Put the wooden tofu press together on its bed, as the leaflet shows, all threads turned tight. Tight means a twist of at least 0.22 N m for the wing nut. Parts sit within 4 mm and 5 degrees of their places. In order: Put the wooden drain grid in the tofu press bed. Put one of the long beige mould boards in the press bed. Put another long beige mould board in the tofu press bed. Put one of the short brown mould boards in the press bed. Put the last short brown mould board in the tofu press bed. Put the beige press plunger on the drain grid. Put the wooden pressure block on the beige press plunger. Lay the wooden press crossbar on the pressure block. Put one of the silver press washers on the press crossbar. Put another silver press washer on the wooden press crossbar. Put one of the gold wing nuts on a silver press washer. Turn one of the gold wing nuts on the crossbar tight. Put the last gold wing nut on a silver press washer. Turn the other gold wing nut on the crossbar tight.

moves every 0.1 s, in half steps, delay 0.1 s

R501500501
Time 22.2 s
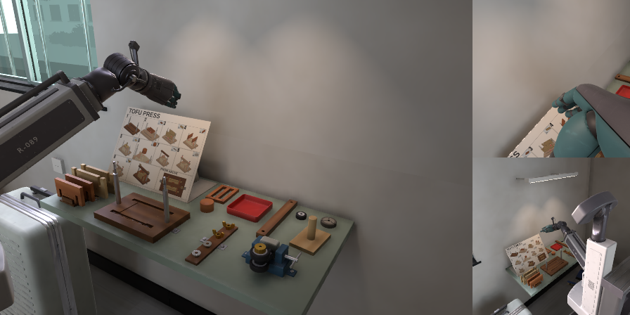C520 R436546524468535588593527524093t515490622i521603619m504605623r487605619l472601598e410536456

R501496501
R503488500e500488500
R503474500e500474500
R503462500e500462500
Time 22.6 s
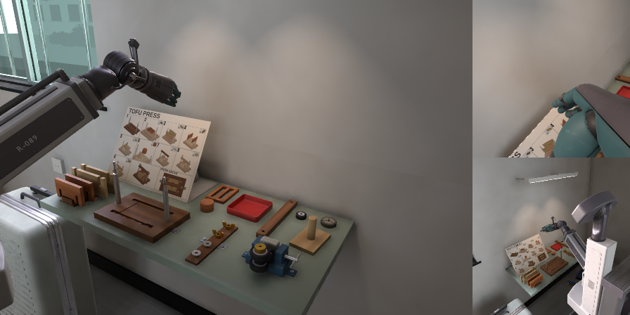C520 R436543524468535588593527524093t515490622i521603619m504605623r487605619l472601598e410533456

R501454501e500454500
R501456501e500454500
R501458501e500456500
R503456500e500456500
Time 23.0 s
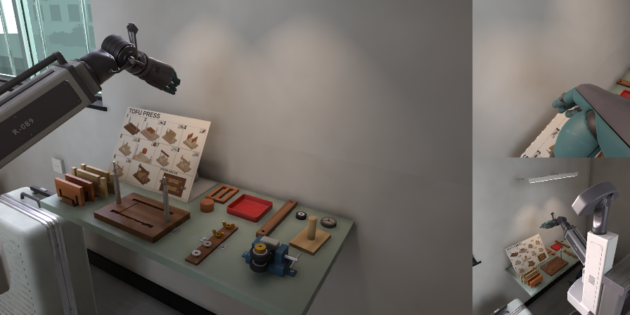C520 R436533524468535588593527524093t515490622i521603619m504605623r487605619l472601598e410523456

R503454500e500454500
R503454500e501454501
R503458503e501458501
R503460503e501458501
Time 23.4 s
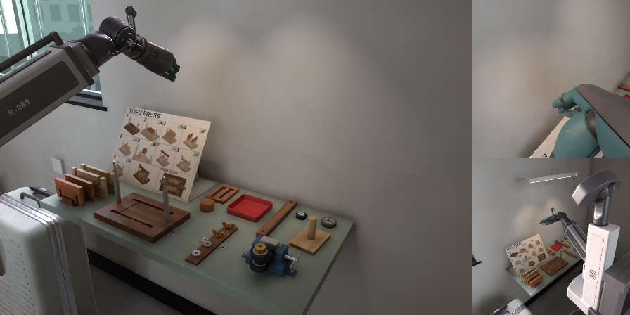C520 R436523524468535588593527524093t515490622i521603619m504605623r487605619l472601598e411513456

R503458500e500456500
R503456500e500456500
R503458500e500456500
R501466501e500464500
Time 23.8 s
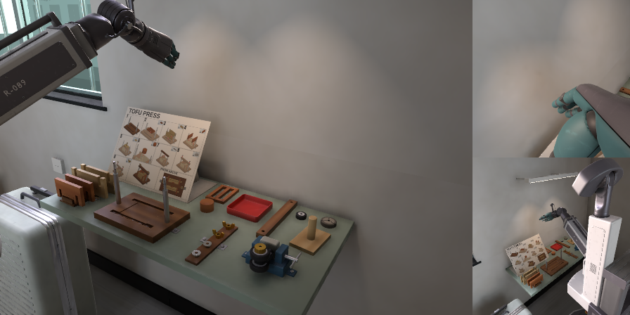C520 R436513524468535588593527524093t515490622i521603619m504605623r487605619l472601598e411503456

R501478501e497476500
hold
R503498500
hold
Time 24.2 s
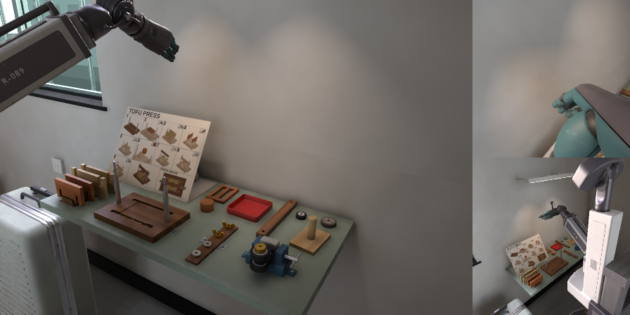C520 R436510524468535588593527524093t515490622i521603619m504605623r487605619l472601598e410500456

Re500498500
hold
hold
B499494500
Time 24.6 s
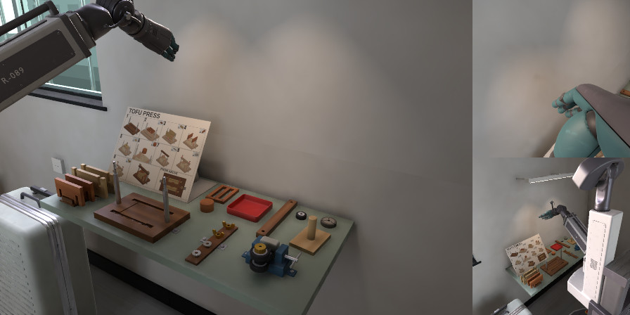C520 R436510524468535588593527524093t515490622i521603619m504605623r487605619l472601598e410500456

B498483500
B497471500
B496461500
B495452500
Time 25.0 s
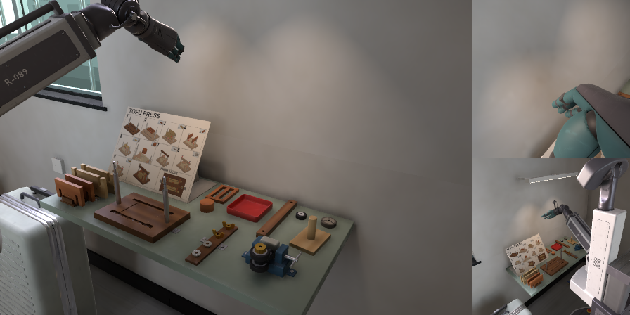C520 R444510516468535588593527524093t515490622i521603619m504605623r487605619l472601598e419500447

B494446501
B494442501
R501500501 B494441500
B494442500
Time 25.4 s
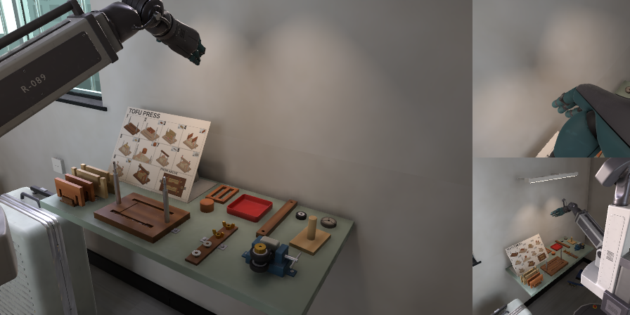C520 R462510499467535588593527524093t515490622i521603619m504605623r487605619l472601598e437500431

B494446501
B494453501
B495461500
B497471500
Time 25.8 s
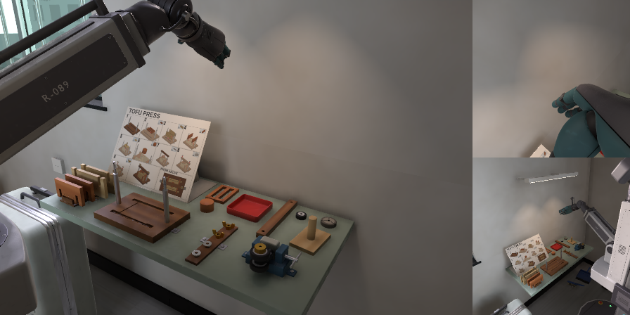C520 R478510484467535588593527524093t515490622i521603619m504605623r487605619l472601598e452500416

B499483500
hold
hold
hold
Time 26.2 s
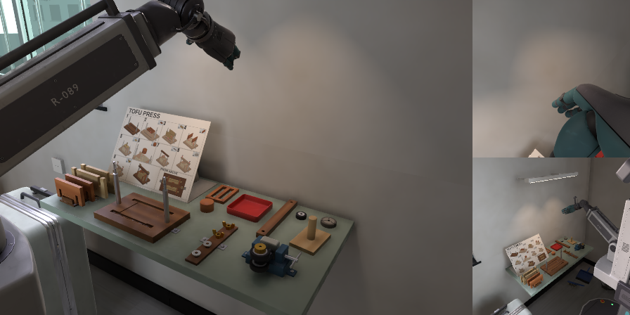C520 R481510482467535588593527524093t515490622i521603619m504605623r487605619l472602598e456500414

hold
hold
hold
hold
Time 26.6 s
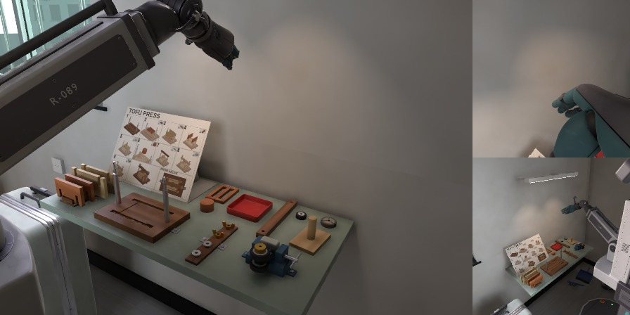C520 R481510482467535588593527524093t515490622i521603619m504605623r487605619l472602598e456500413

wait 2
Ri501500500r500490503l500497501
Ri502500500m501500500r500466500l501481506
Rm502500500r502438482l505453501
Ri502500500m502500500r503441465l509438479
Rr504460459l509451470
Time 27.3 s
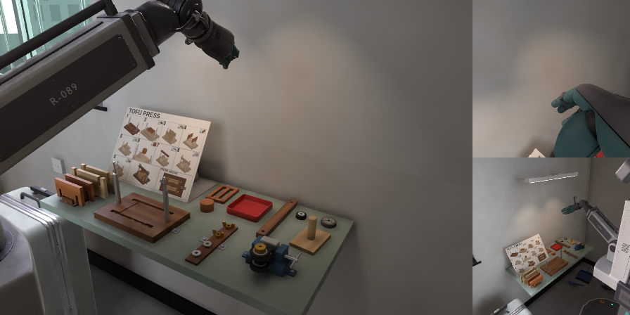C520 R481510482467535588593527524093t515490622i523603619m505605623r487558615l474570604e456500413

Rr503484472l507475472
Rl503493485
Rt500501500m500499500r500498495l502498493
R500490503499494496500t500504500i500497501m500496500r500500498
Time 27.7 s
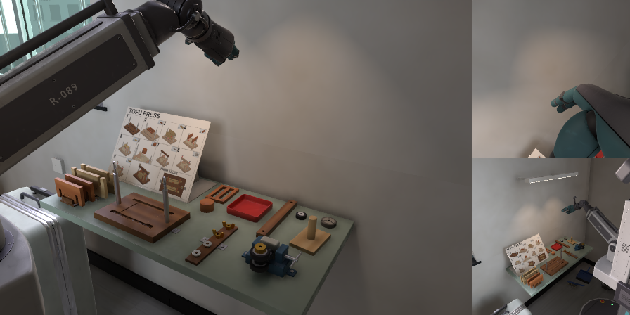C520 R481510482467535588593527524093t515490622i524603619m506605623r491531580l481533573e456500413

R497476503497486491500t500505500i500496501m500495500
R490504504498474483500t500505500m500495500
R483552508495458474500t500504500m500496500
R479582509492450469500
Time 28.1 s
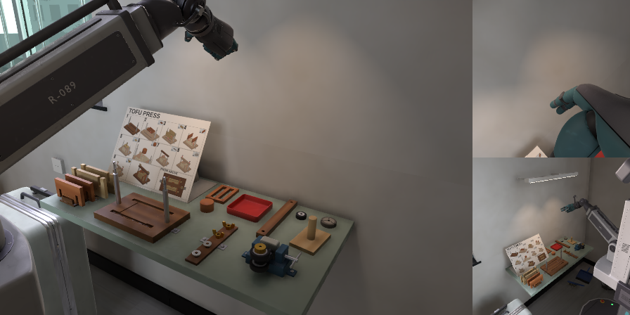C520 R478511482458541581591518538089t515495622i524599620m506600623r491532578l482532571e460502414

R479588509492448466500t500502500i500497501m500497500
R476588509492448466500i500498501m500499500
R476588509492450469500
R476588509491450467500
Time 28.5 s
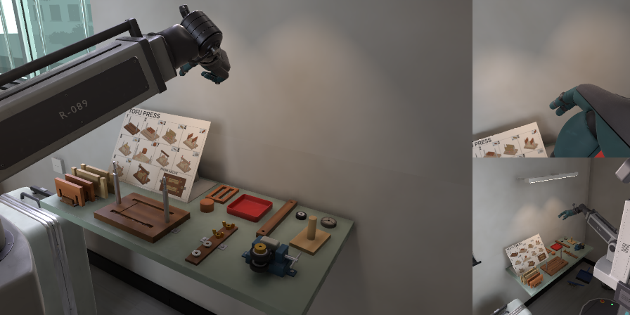C520 R472531484443558559572500569084t515498622i524597621m506597623r491532578l482532571e466514418

R476588509492448466500
R474588511492448466500
R473588509491448467500
R471586511491450467500
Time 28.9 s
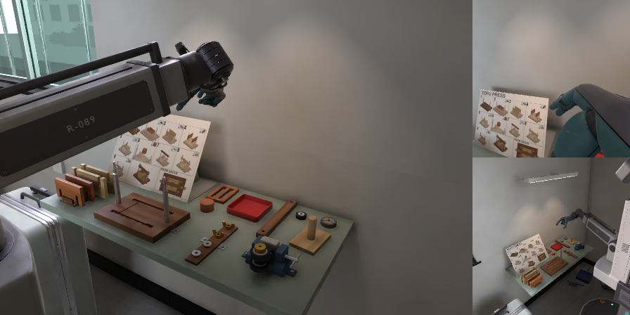C520 R466551485442575532539491592084t515498622i524597621m506597623r491532578l482532571e470525426

R471586511492450466500
R470588509492448466500
R472588508492448466500
R470588509492450469500
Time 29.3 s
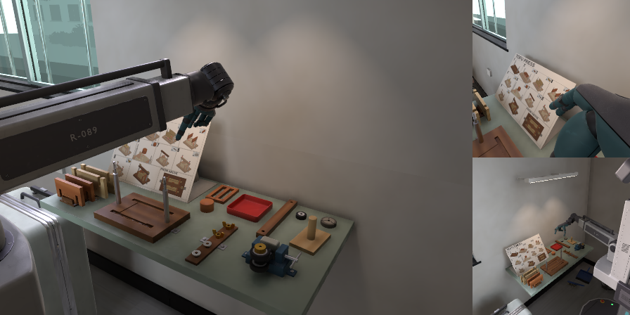C520 R459571486456590506498492600084t515498622i524597621m506597623r491532578l482532571e469534438

R472590508492454469500
R480580505495468477500
R491562503497484489500
R499538501499494496500
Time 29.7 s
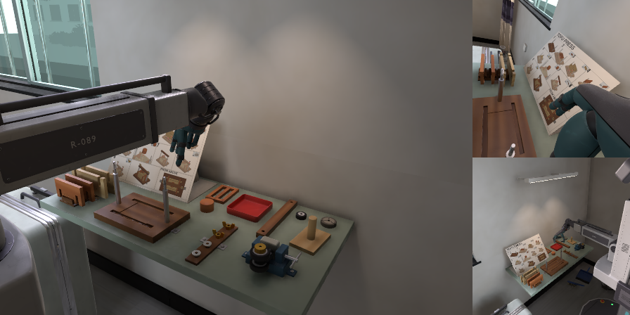C520 R454590487474596492469500595084t515498622i524597621m506597623r491532578l482532571e465544445

hold
hold
hold
hold
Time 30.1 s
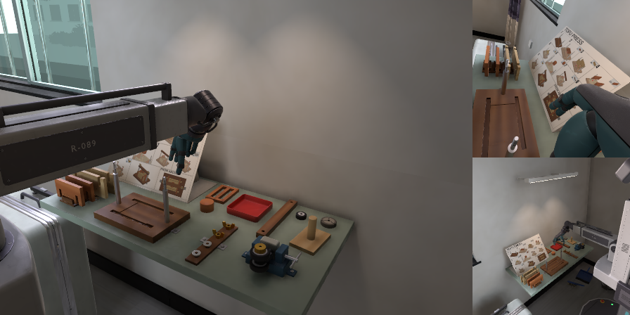C520 R454593487476597491467500594084t515498622i524597621m506597623r491532578l482532571e465545446

R503500500
R504500501
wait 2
R519506517503492497500
R539516540507484493500
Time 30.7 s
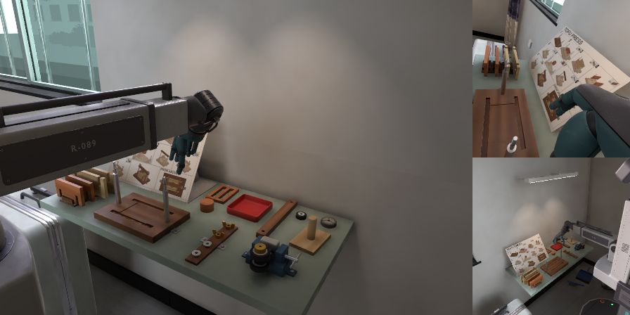C520 R455593487476597491466500594084t515498622i524597621m506597623r491532578l482532571e466546448

R557532562510478490500
R568542576512472486500
R572548581513470485500
R573548579513470485500
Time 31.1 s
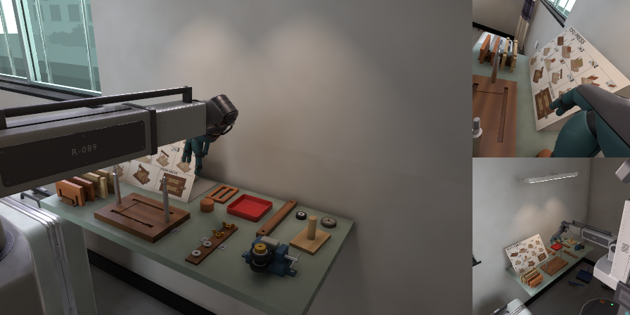C520 R470602504487599496447497585084t515498622i524597621m506597623r491532578l482532571e480553464

R573548579514470486500
R572550581516470485500
R569552581516468482500
R555558575516466482500
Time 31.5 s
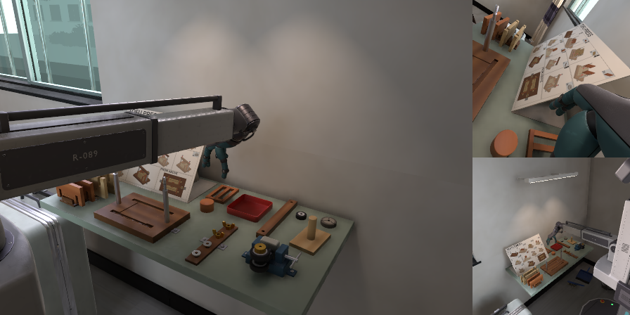C520 R484612520497600504430495571084t515498622i524597621m506597623r491532578l482532571e495562483

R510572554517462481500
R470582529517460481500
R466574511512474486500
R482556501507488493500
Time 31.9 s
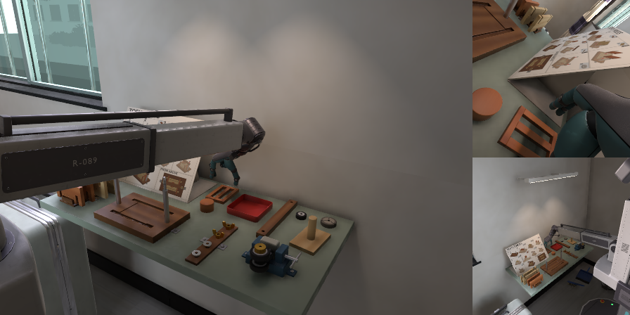C520 R485628531508598516413499548084t515498622i524597621m506597623r491532578l482532571e493576492

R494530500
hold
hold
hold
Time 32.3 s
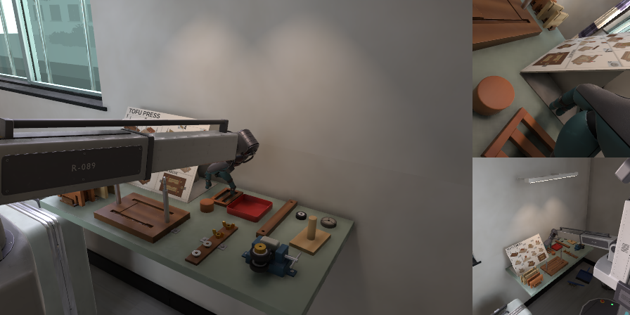C520 R484634531509598518411500546084t515498622i524597621m506597623r491532578l482532571e492579492

hold
R506504497500502500500t500502500i500498500m500498500
R509508497500504500500t500505500i500495501m500495500
R510510496500506500500t500508500i500492502m500491500
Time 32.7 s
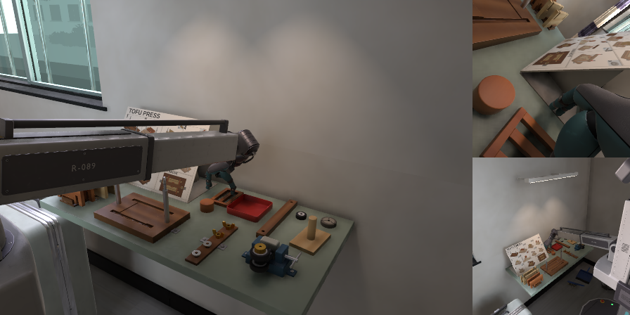C520 R484635531510598518412500547081t515499622i524595621m506596623r491532578l482532571e493580491

R509510497500506500500t500510500i500491502m500490500
R506506497t500511500i500490501m500489500
Rt500509500i500494500m500494500
Rt500507500m500495500
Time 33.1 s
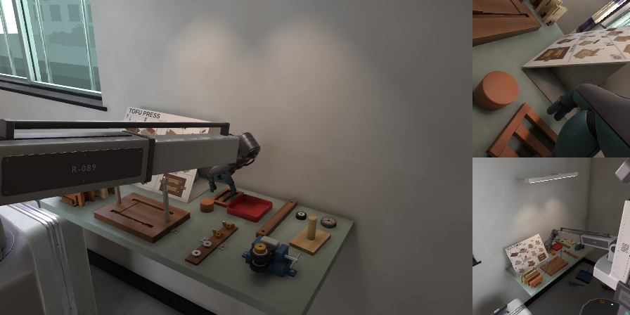C520 R486636530510598518413500550057t515511622i524584623m506584623r491532578l482532571e493581490

Ri500497500m500496500
Rt500496500i500498500m500498500
Rt500501499i500495500m500495499r500499497l501500498
R500500500t500498500i500498500m500499500r500500499l501500500
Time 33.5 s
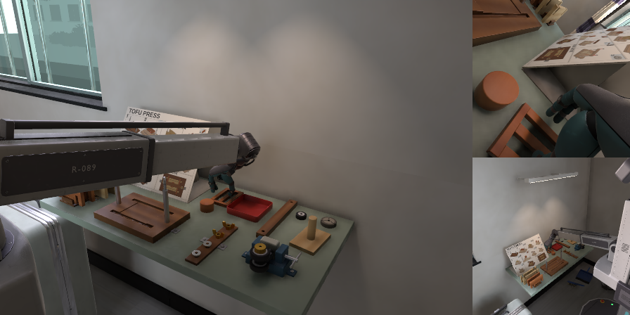C520 R486636530510598518413500550053t515512622i524581623m506580623r491531578l482532570e493581490

Rt500503500
Rt500503500i500498500m500499500l501500500
Rt500501500i500499500m501500500l500501501
Rt500501500m500499500
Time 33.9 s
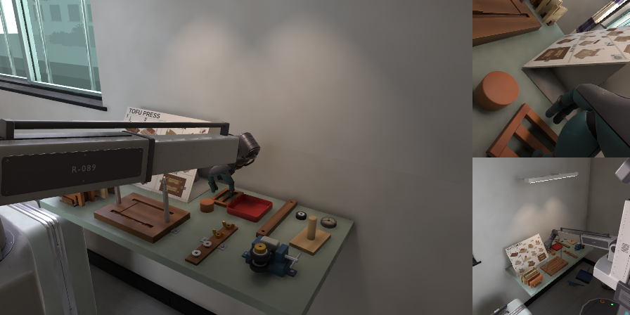C520 R485636530510598518413500550048t516515622i524579623m506579623r491532578l481532570e493581490

Ri500501500m500501500
R500504500m500501500
R500514500l501500500
R500520500
R501520499
